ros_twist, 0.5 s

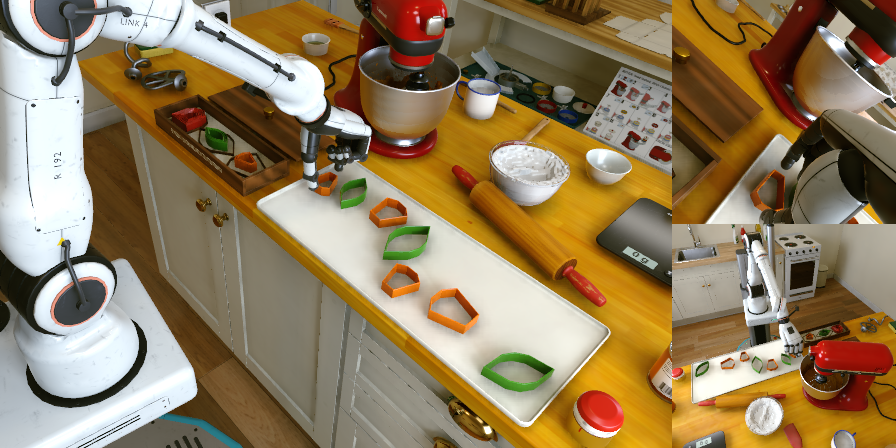R 602 146 955, 0 -1 -100, 96 29 0, 39, tips 22 24 177, 21 108 178, 9 62 105, -14 57 94, -30 55 84. Base. Camera 39 -600 1649, 47 58 -67, 81 -58 6

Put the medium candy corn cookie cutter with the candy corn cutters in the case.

twist: {linear: {x: 0.001, y: -0.001, z: -0.027}, angular: {x: 0.00, y: 0.00, z: 0.00}}
gripper: {position: 0.039}
thumb: {thumb_x: 0.000, thumb_y: 0.000, thumb_z: 0.000}
index: {index_x: 0.000, index_y: 0.000, index_z: 0.000}
middle: {middle_x: 0.000, middle_y: 0.000, middle_z: 0.000}
ring: {ring_x: 0.000, ring_y: 0.000, ring_z: 0.000}
little: {little_x: 0.000, little_y: 0.000, little_z: 0.000}
cmd_vel: {linear: {x: 0.000, y: 0.000}, angular: {z: 0.000}}
